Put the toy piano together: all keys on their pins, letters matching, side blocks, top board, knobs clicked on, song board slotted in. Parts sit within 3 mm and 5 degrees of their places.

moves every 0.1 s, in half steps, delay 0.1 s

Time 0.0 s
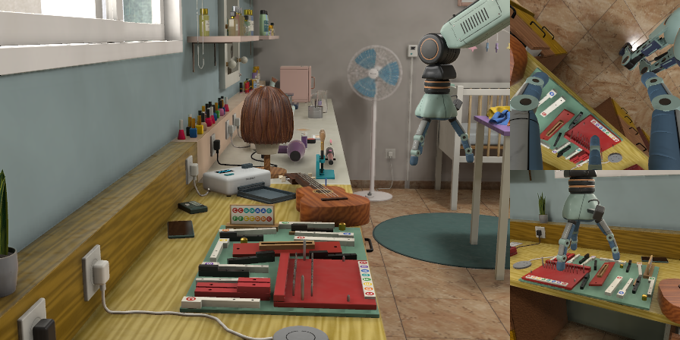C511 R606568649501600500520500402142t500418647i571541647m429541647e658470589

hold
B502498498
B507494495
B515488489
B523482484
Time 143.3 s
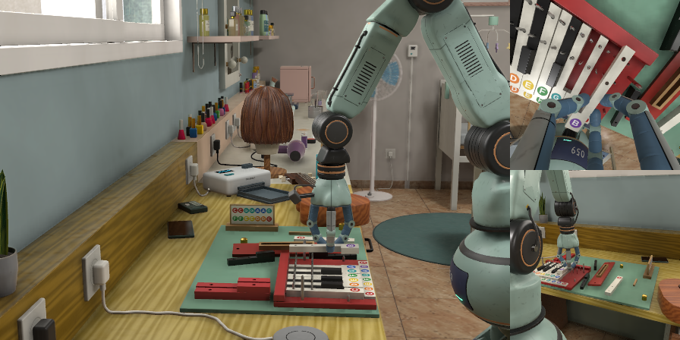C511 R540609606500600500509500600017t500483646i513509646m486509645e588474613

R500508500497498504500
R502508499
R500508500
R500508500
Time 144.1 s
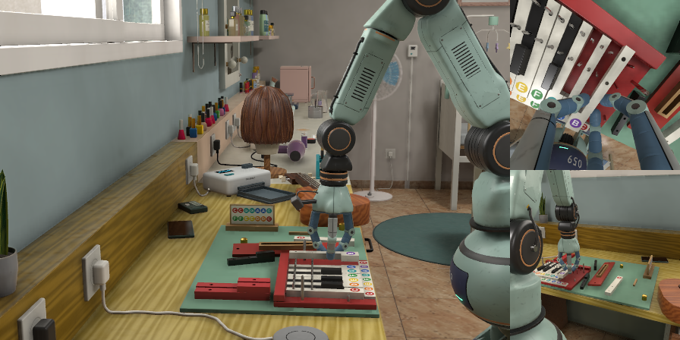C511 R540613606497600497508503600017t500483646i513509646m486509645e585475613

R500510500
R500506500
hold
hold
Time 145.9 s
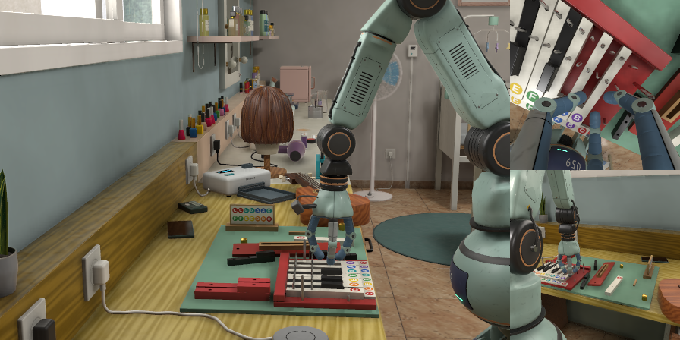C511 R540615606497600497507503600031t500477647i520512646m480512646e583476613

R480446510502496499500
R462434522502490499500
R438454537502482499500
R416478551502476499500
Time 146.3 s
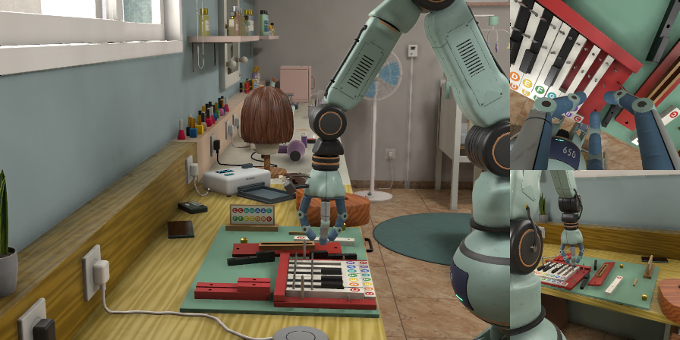C511 R534603610497600498501502600031t500476647i520512646m480512646e590473614

R405496556503474496500
R403508557504474498500
R413530550504476498500
R427546542504480498500
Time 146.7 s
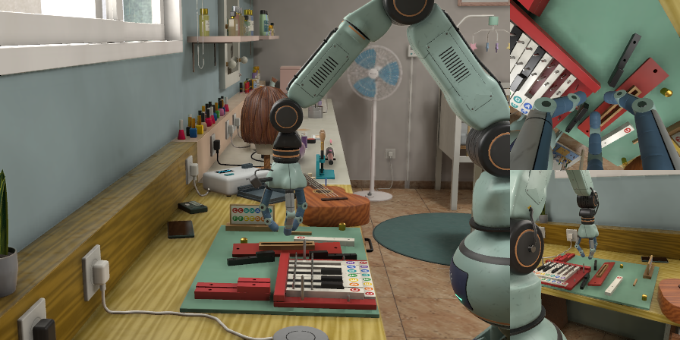C511 R513604622500600499482501598031t500476647i520512646m480512646e579479618

R451544528503488501500
R476530515501494502500
R493514504
hold
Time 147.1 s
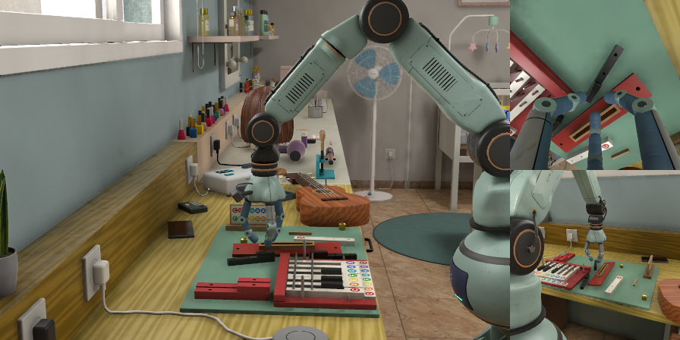C511 R504612627501600500474500597031t500476647i520512646m480512646e567489621

hold
hold
hold
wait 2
R500508500
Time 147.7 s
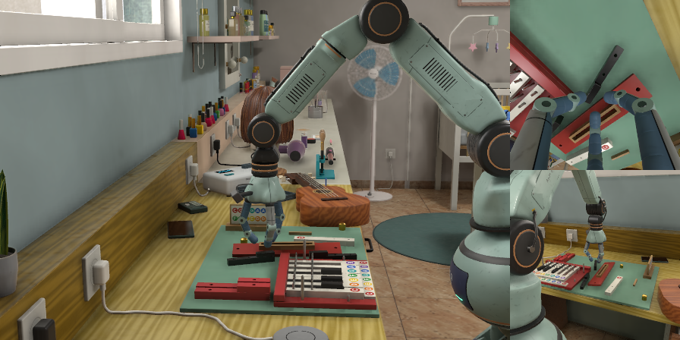C511 R504612627500600500474500597031t500476647i520512646m480512646e567489620

R500514500
R500520500
R500522500
R500520500
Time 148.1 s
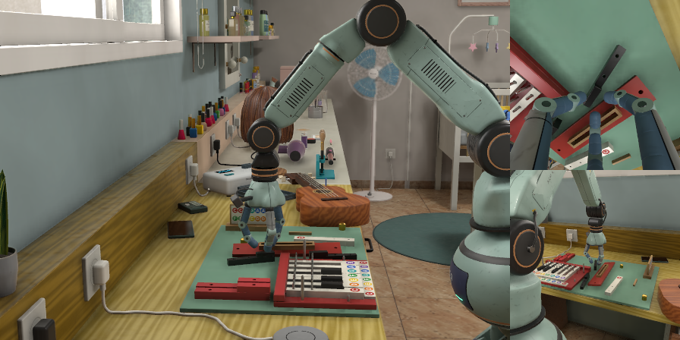C511 R504615627500600500474500597031t500476647i520512646m480512646e566490621

R499518498
R500512500
R500508500
hold
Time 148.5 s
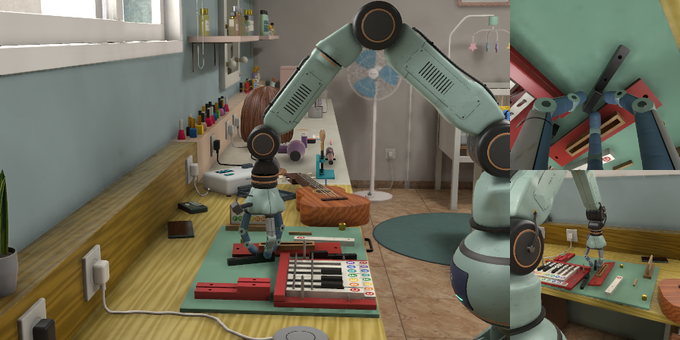C511 R504618627500600500474500597031t500476647i520512646m480512646e564492621

hold
hold
Rt500506500i495497500m505497500
hold
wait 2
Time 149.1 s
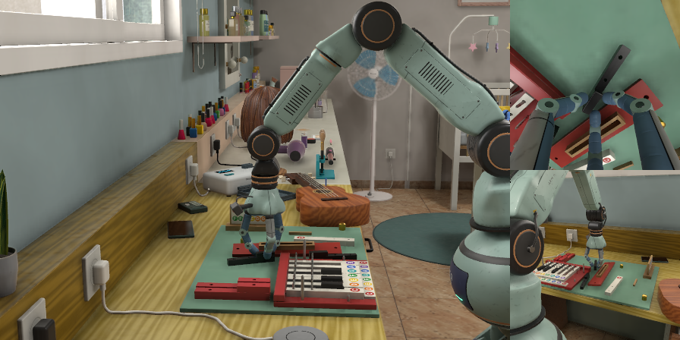C511 R504619627500600500474500597023t500481647i517510647m483510647e564492621

Rt500503499i498499500m502498500
Rt500504499i497498500m502498500
Rt500505499i497497500m502497500
Ri497496499m502497499
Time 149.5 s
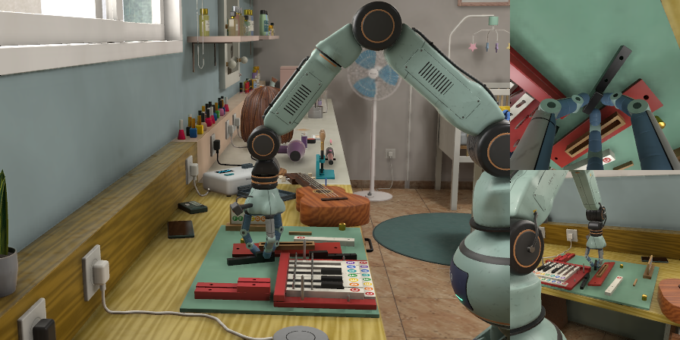C511 R504619627500600500474500597020t500482647i515510647m485509647e564492621

Rt500505498
Rt500505497i498495498m502497498
Rt500505496i499495497
Rm501497497
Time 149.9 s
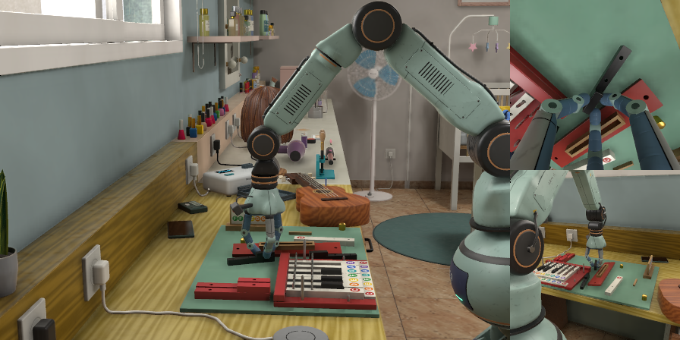C511 R504619627500600500474500597018t500483647i514509647m485509647e564492621

R500498500
R502486499
R505470497500502500500
R523442484500506500500
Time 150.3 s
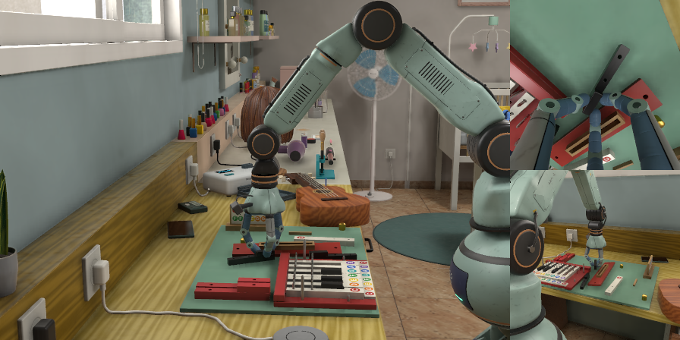C511 R504617626500600500474500597018t500482646i515508646m486509645e564492621

R542422469500512500500
R566426454500520500500
R583448443500524500500
R589472438501526497500
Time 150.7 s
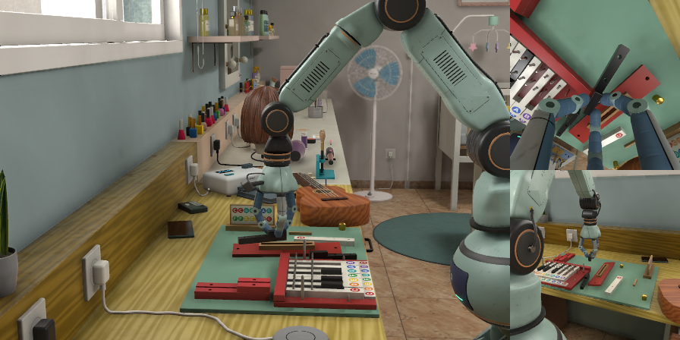C511 R513603620500600500483500599018t500482646i515508646m486509645e577481618

R591494437501526497500
R582514441499524498500
R569528451499522498500
R546532467499516498500
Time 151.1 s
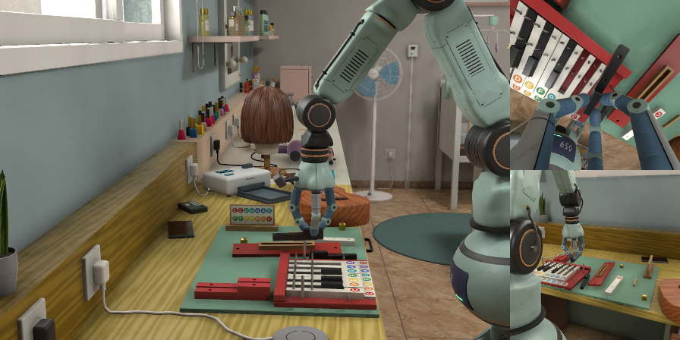C511 R533601607500600501502499600018t500482646i515508646m486509645e590473613

R523526484
R509516495499502498500
hold
R500500500
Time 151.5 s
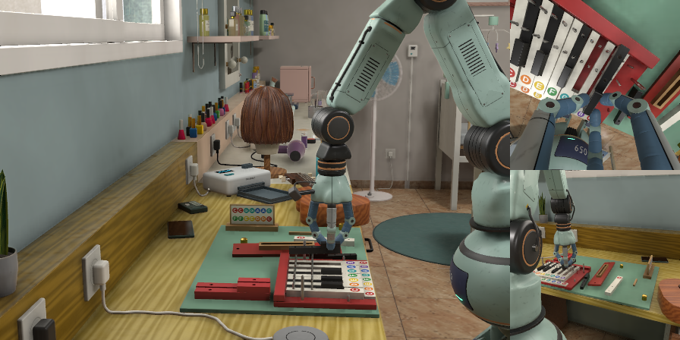C511 R539606603501600501509499600018t500482646i515508646m486509645e589473612

hold
hold
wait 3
R501504502496502502500
R501510502496506505500
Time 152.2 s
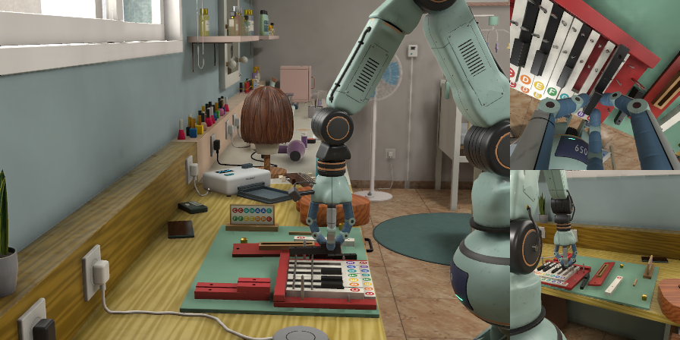C511 R539606603501600500509500600018t500482646i515508646m486509645e589473612

R501510502
R502508499498502501500
R502508499
R500508500
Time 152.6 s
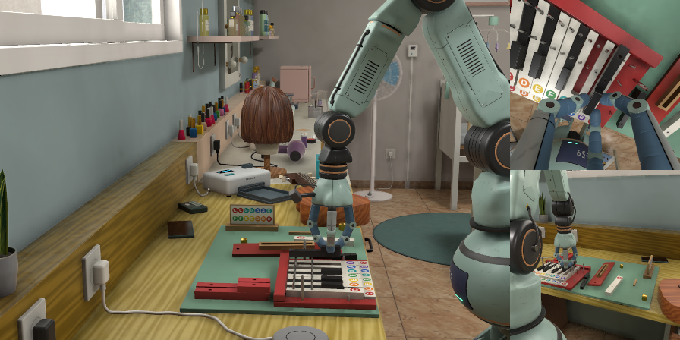C511 R539608603499600498512502599018t500482646i515508646m486509645e589473612

R500508500
R500510500
R500512500
R498512501
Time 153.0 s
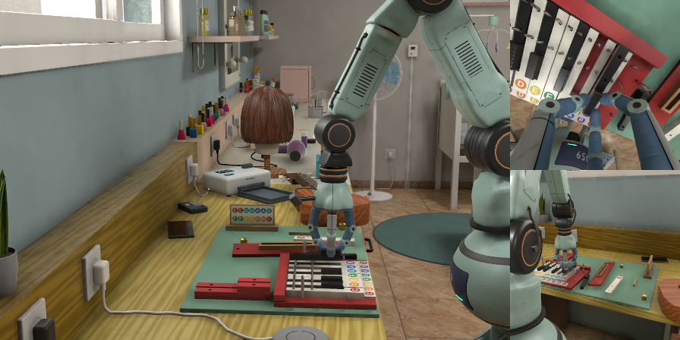C511 R540610603499600498512502599018t500482646i515508646m486509645e587474612

R500512500
R500512500
R500514500
R500514500
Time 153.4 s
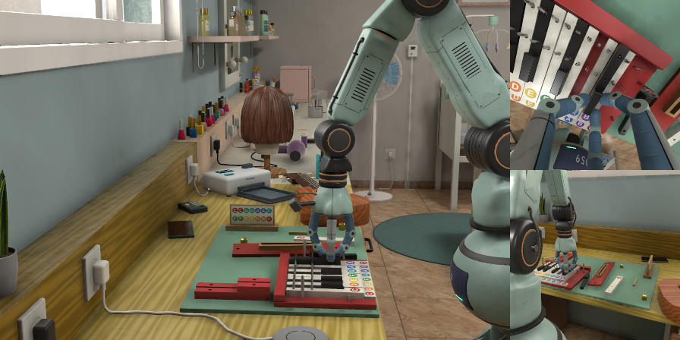C511 R540613603499600498512502599018t500482646i515508646m486509645e585475612

R500508500
hold
hold
Rt500500501i500500501m500500501
Rt500499500i499500500m501500500
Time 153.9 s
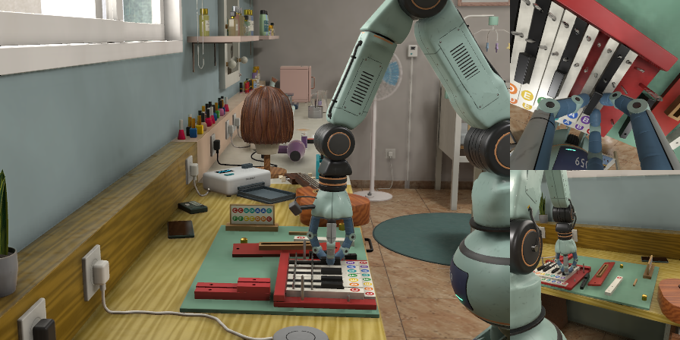C511 R539615603499600498512502599018t500482646i515508646m486509645e583476612

Rt500498500i502501500m498501500
Rt500498499i503501499m497501499
Rm497501500
Ri503501500
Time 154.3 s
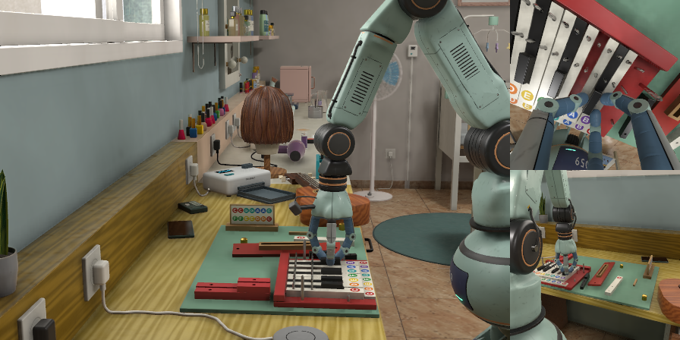C511 R539615603499600498512502599022t500480646i516509646m484510645e583476612

Rt500497501i504503501m497502501
Rt500496501m496502501
R500498500i503502501
Rm497501501
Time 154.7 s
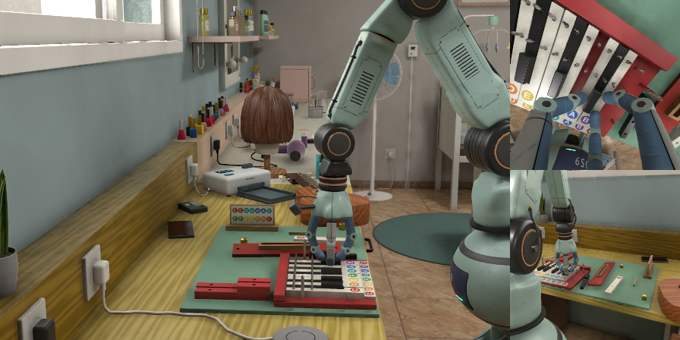C511 R539615603499600498512502599029t500477646i520511646m481511646e583476612

R500498500t500499500i501501500
hold
hold
hold
R498484501
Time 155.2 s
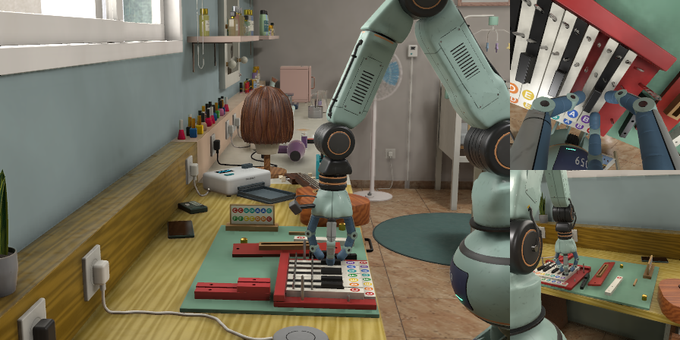C511 R539614603499600498512502599034t500475647i522512646m479512646e583476612

R492470502502500499500
R467468510506500499500
R441476517511500499500
R421488525512500498500
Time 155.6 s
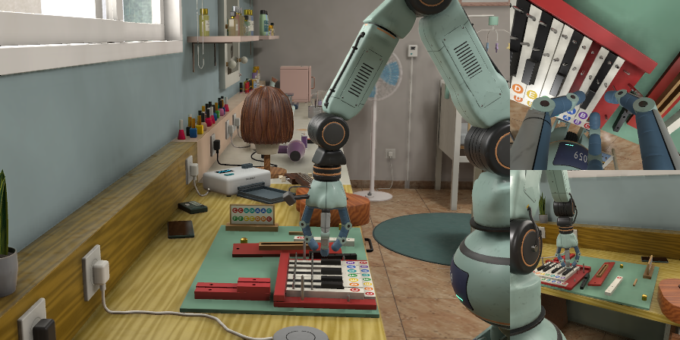C511 R534609604499600501512499599034t500475647i522513646m478512646e586475612

R417500527514500497500
R438512519512500496500
R466520509506500499500
R487520505
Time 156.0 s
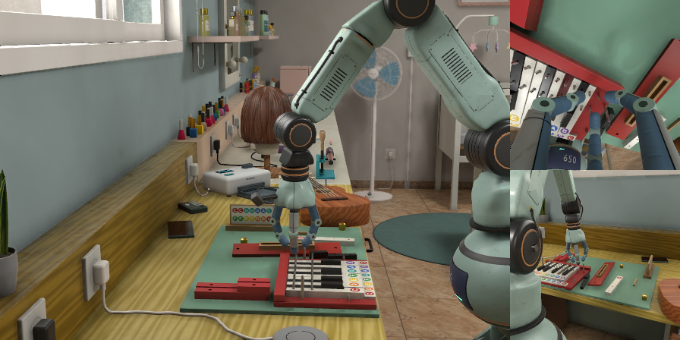C511 R520610609502600510512490599034t500475647i522513646m478512646e577481611

R498516501
R500512500
R500508500
R501506502
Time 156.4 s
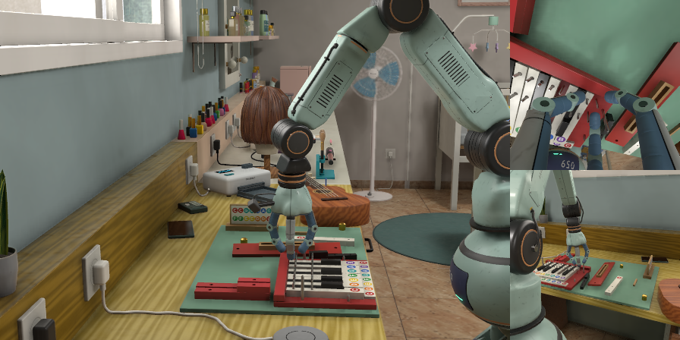C511 R519613609501599510512490599034t500475647i522513646m478512646e573483611

R502506499
R502506499
R500504500
hold
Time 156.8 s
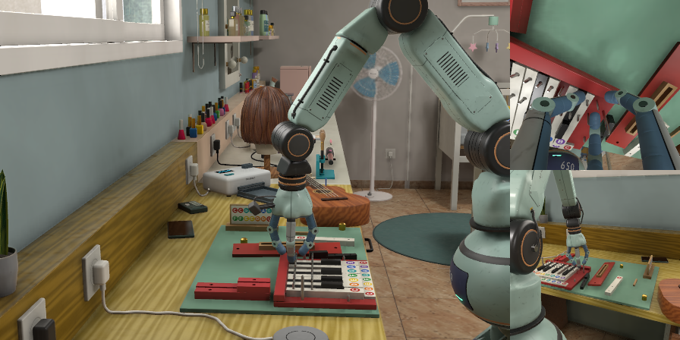C511 R519614609501599510512490599034t500475647i522513646m478512646e573484611

hold
R500490500
R500480500
R500472500
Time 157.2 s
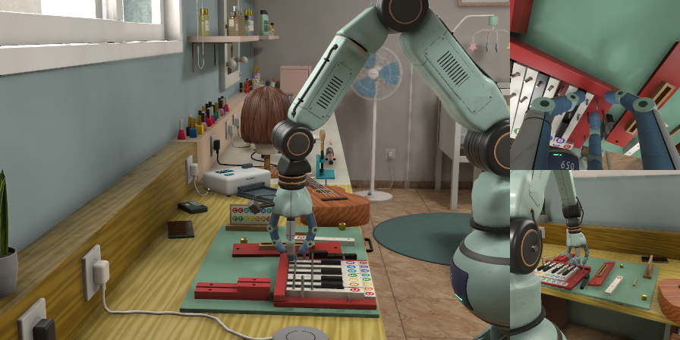C511 R519613609501599510512490599034t500475647i522513646m478512646e573483611

R500470500
R500476500
R500484500
R500490500
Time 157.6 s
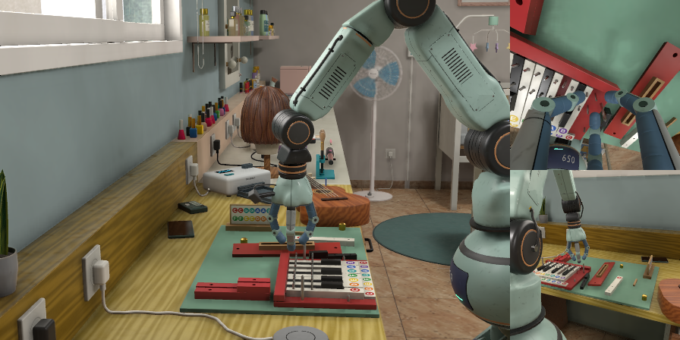C511 R519607609501599510512490599034t500475647i522513646m478512646e577481611

hold
hold
hold
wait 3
R504484507t500493500i506504500m494504500
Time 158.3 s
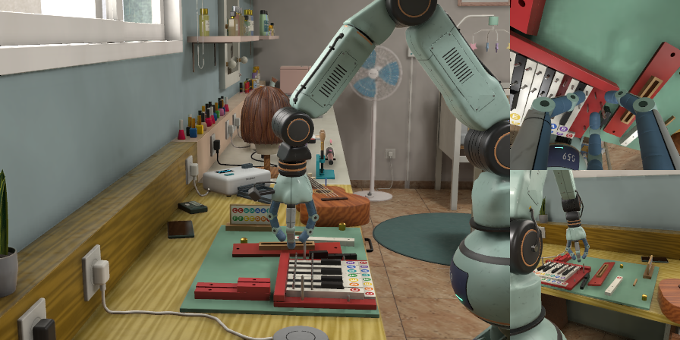C511 R519606609501599510512490599034t500475647i522513646m478512646e577480611

R509470522
R523476553498502501500i505503500m495503500
R535488585494502501500t500498500
R543496604494502501500
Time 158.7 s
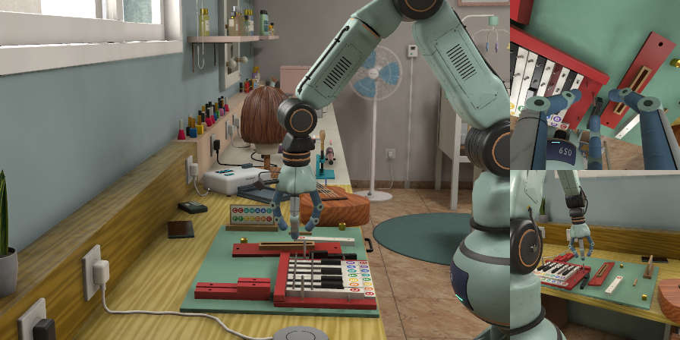C511 R522602618501600509513491599047t500468647i527516646m473516647e582477614

R546500611494502501500
R549504616496502500500
R547512616496502500500
R545538608496502500500
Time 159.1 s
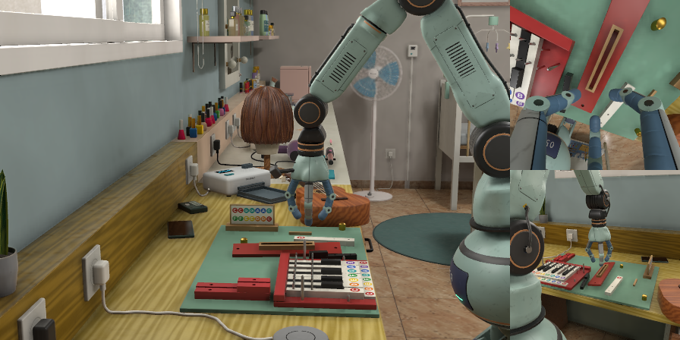C511 R532602642500600503515497599048t500468647i528516646m472516647e588474622

R539562597496502500500
R526556563
R515538533
R506518511
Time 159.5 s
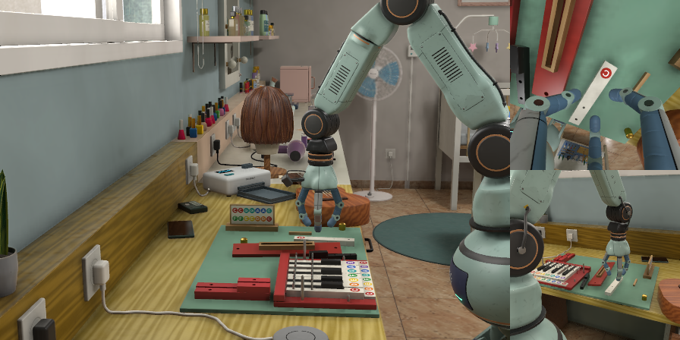C511 R539613660500600500516500599048t500468647i528516646m472516647e583479632

hold
R499500498500500500500
hold
hold
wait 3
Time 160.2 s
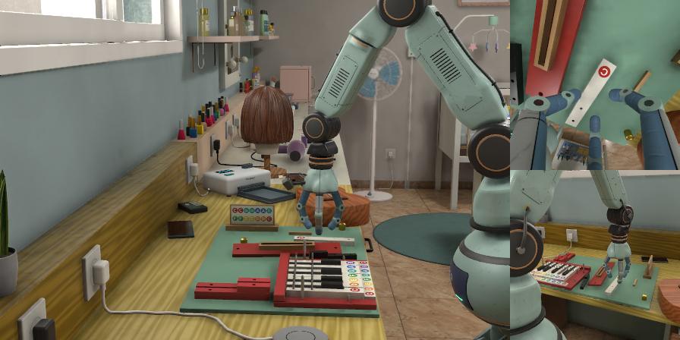C511 R540614660500600500516500599048t500468647i528516646m472516647e582480634

R497508499
R497514499
R497520499
R497522499
